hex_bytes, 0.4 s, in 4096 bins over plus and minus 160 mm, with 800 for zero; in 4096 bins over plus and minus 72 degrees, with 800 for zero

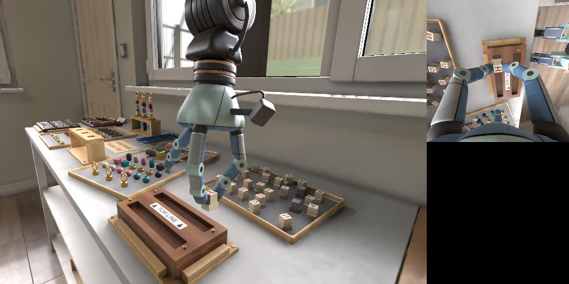R -8 151 302, -6 99 -16, -98 -8 -16, 81, tips 0 -16 146, 15 8 148, -97 56 127. Base. Camera 1003, 1 25 97, 100 -2 0

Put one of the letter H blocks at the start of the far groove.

80981D8287F280B7EB72B800800800800800800800800800800800800
